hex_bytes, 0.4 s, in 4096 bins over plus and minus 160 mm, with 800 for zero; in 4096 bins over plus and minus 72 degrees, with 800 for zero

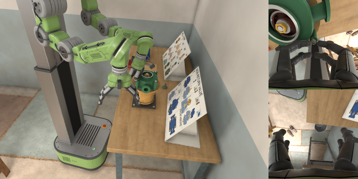R -39 529 586, 0 100 -1, 100 0 5, 126, tips 18 -82 142, 18 82 142, -18 82 142, -18 -82 142. L 35 618 891, -16 98 7, -39 0 -92, 15, tips 19 16 130, 18 -15 130, -18 -10 130, -18 11 130. Base. Camera 836, 3 62 78, 100 -5 0

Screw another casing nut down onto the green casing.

80080080080080080000080080080080080080080080080080080080084D8A87EB6F57F2291DE88008008008008008008007E87FE800814803800800800
